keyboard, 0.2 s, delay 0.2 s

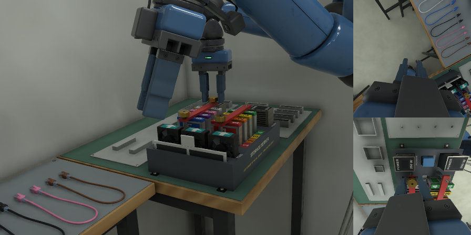R 82 224 904, 0 100 0, 92 0 -39, 33. L -40 114 439, -33 94 -10, -29 1 96, 25. Base. Camera 352, -2 29 96, 100 7 0

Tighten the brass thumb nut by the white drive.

R> f1 q23
